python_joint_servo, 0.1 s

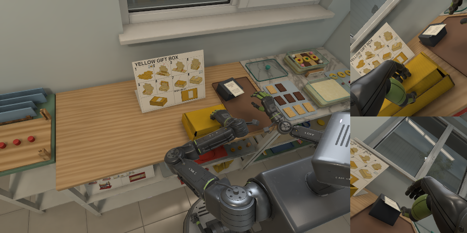R joints 19 60 -49 112 -65 -38 119, 540 -249 136, 85 16 -50, 49 10 87, 31, tips 15 24 124, 21 70 125, 4 70 125, -12 71 122, -27 72 110. L joints 53 18 -70 118 12 -99 70, 459 -2 114, 19 -1 -98, -98 7 -19, 44, tips 15 -20 124, 21 -79 125, 4 -80 125, -12 -74 122, -27 -77 109. Torso joints 392. Base. Camera -2 466 980, 53 -24 -82, -31 -95 7
right.servo_j([0.334, 1.055, -0.861, 1.959, -1.142, -0.660, 2.085])
right.gripper.move(0.031)
right.move_thumb(0.015, 0.024, 0.124)
right.move_index(0.021, 0.070, 0.125)
right.move_middle(0.004, 0.070, 0.125)
right.move_ring(-0.012, 0.071, 0.122)
right.move_little(-0.027, 0.072, 0.110)
left.servo_j([0.928, 0.318, -1.217, 2.051, 0.214, -1.728, 1.224])
left.gripper.move(0.044)
left.move_thumb(0.015, -0.020, 0.124)
left.move_index(0.021, -0.079, 0.125)
left.move_middle(0.004, -0.080, 0.125)
left.move_ring(-0.012, -0.074, 0.122)
left.move_little(-0.027, -0.077, 0.109)
torso.move(0.392)
base.move(0.000, 0.000, 0.000)

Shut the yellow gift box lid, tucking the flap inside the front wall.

right.servo_j([0.321, 1.047, -0.847, 1.933, -1.214, -0.666, 2.149])
left.servo_j([0.928, 0.294, -1.167, 2.011, 0.334, -1.768, 1.189])
left.gripper.move(0.045)
left.move_thumb(0.015, -0.017, 0.124)
left.move_index(0.021, -0.077, 0.125)
left.move_middle(0.004, -0.079, 0.125)
left.move_ring(-0.012, -0.079, 0.122)
left.move_little(-0.028, -0.081, 0.109)
